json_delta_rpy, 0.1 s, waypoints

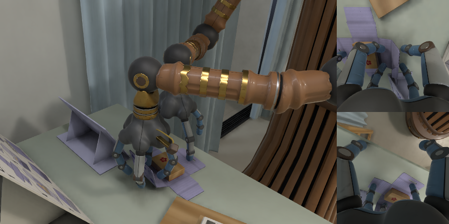R 542 -135 20, -2 -2 -100, 10 99 -2, 180, tips 0 -100 179, 100 0 179, 0 100 179, -99 0 179. L 717 -24 42, 1 -1 -100, 65 76 1, 66, tips 0 43 178, 43 0 179, 0 -43 179, -43 0 179. Camera 1006 492 568, -50 -71 -50, -83 55 4

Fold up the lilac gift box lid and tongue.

{"right": {"position": {"x": -4.7, "y": -2.5, "z": -12.1}, "rotation": {"roll": -2.3, "pitch": 2.9, "yaw": -0.1}, "grip": 0.85, "thumb": {"thumb_x": 0.0, "thumb_y": -0.7, "thumb_z": -0.1}, "index": {"index_x": 0.3, "index_y": 0.0, "index_z": -0.2}, "middle": {"middle_x": -1.3, "middle_y": -11.1, "middle_z": 2.5}, "ring": {"ring_x": 7.1, "ring_y": 1.0, "ring_z": 2.1}}, "left": {"position": {"x": -0.8, "y": -0.8, "z": 35.2}, "rotation": {"roll": 0.1, "pitch": 0.3, "yaw": 0.0}, "thumb": {"thumb_x": 0.0, "thumb_y": -0.1, "thumb_z": -0.1}, "index": {"index_x": 0.0, "index_y": -0.2, "index_z": -0.4}, "middle": {"middle_x": 0.4, "middle_y": 0.0, "middle_z": 0.3}, "ring": {"ring_x": -0.2, "ring_y": -0.1, "ring_z": 0.0}}}
